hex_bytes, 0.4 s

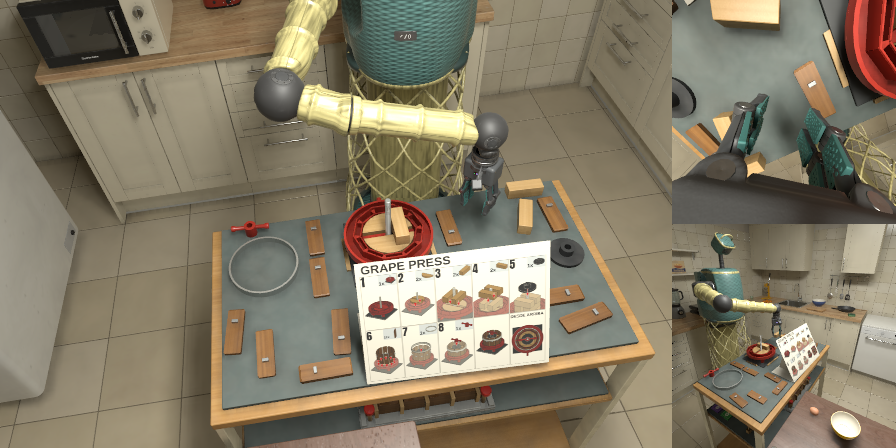R 286 1109 1006, 1 100 0, -78 1 62, 50. Base. Camera 2110, -6 76 65, 100 8 0

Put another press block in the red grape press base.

46976488A7EA7F2BB286C800800800
